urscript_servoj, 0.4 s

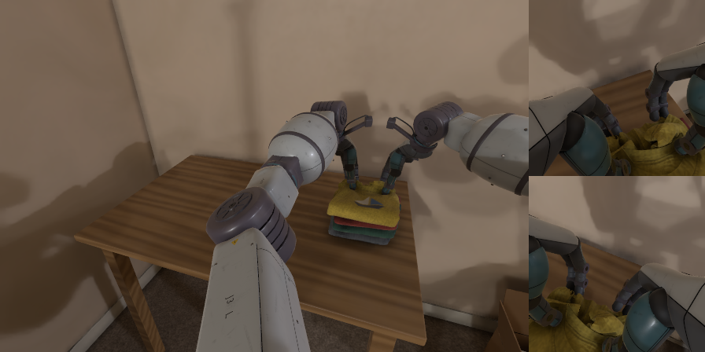R joints 118 18 -70 60 65 -75 58, 999 -5 96, -19 32 -93, 95 -18 -26, 46, tips 22 24 153, 30 90 154, 6 91 155. L joints 116 17 -60 46 71 -76 19, 1019 92 98, -29 -22 -93, -95 18 26, 40, tips 22 -27 153, 30 -86 154, 6 -90 154. Torso joints 261. Base. Camera 220 237 551, 87 15 -48, 15 -99 -5
servoj([2.0521, 0.3091, -1.2296, 1.0438, 1.1282, -1.3017, 1.0088]) # right
rq_move(157) # right
set_thumb([0.022, 0.024, 0.153]) # right
set_index([0.030, 0.090, 0.154]) # right
set_middle([0.006, 0.091, 0.155]) # right
servoj([2.0274, 0.3041, -1.0439, 0.8052, 1.2419, -1.3311, 0.3362]) # left
rq_move(169) # left
set_thumb([0.022, -0.027, 0.153]) # left
set_index([0.030, -0.086, 0.154]) # left
set_middle([0.006, -0.090, 0.154]) # left
set_torso([0.261])
set_base([0.000, 0.000, 0.0000])

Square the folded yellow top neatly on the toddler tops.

servoj([2.0490, 0.3137, -1.2296, 1.0582, 1.1260, -1.3049, 1.0170]) # right
set_thumb([0.021, 0.023, 0.153]) # right
set_middle([0.006, 0.090, 0.154]) # right
servoj([2.0205, 0.3154, -1.0427, 0.8300, 1.2407, -1.3350, 0.3488]) # left
rq_move(166) # left
set_thumb([0.021, -0.026, 0.154]) # left
set_index([0.030, -0.087, 0.155]) # left
set_middle([0.006, -0.088, 0.154]) # left
set_base([0.000, 0.000, -0.0002])
